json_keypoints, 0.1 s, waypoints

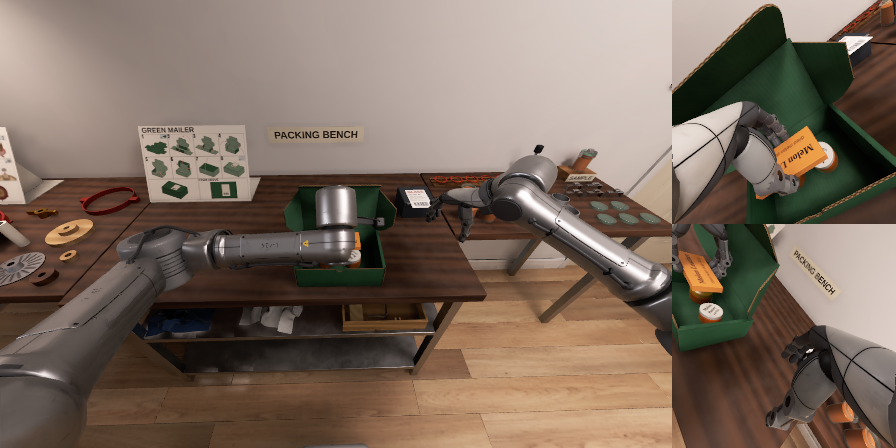R 630 -321 934, 1 0 -100, 87 49 1, 85, tips 10 0 134, 25 101 136, 6 102 135, -12 102 132. L 618 -29 911, 6 0 -100, -100 0 -6, 53, tips 13 -14 134, 25 -83 136, 6 -83 135, -11 -83 131. Base. Camera 140 -4 1385, 75 -2 -66, -3 -100 0
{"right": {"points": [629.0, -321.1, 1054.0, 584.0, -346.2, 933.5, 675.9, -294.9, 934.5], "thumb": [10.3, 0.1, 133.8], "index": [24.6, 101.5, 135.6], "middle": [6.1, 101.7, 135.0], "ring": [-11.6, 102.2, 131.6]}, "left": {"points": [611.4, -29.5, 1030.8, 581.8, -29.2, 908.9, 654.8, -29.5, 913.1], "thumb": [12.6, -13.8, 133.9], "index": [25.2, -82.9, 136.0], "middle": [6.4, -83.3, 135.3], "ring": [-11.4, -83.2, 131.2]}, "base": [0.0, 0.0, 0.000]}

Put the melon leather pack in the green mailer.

{"right": {"points": [629.1, -321.4, 1053.7, 584.4, -346.6, 933.3, 675.7, -295.6, 934.2], "thumb": [10.3, 0.9, 133.8], "index": [24.5, 101.3, 135.5], "middle": [6.0, 101.9, 135.0], "ring": [-11.5, 102.3, 131.5]}, "left": {"points": [615.5, -29.5, 1025.8, 593.1, -29.0, 904.3, 651.5, -29.9, 907.7], "thumb": [9.5, -26.2, 132.5], "index": [24.0, -75.7, 134.3], "middle": [6.3, -79.5, 133.9], "ring": [-11.5, -83.0, 131.1]}, "base": [0.3, 0.2, 0.000]}
